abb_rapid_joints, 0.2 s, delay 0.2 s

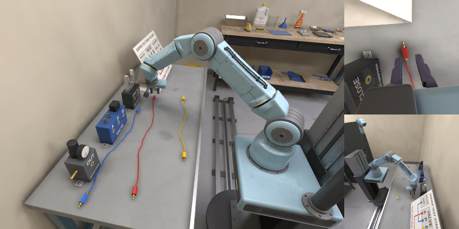R joints 23 52 -2 76 -36 50 60, 641 -320 56, 6 -35 -93, -99 -16 -1, 28. Torso joints 531. Camera 383 562 608, 12 -78 -62, -98 -18 4
MoveAbsJ [22.6,51.8,-2.4,75.9,-36.0,49.6,59.5], vmax, fine, tool0;
g_MoveTo 27.5;
Set_torso [531.0];

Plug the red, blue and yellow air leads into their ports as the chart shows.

MoveAbsJ [22.4,52.5,-2.6,75.7,-35.9,49.0,59.9], vmax, fine, tool0;
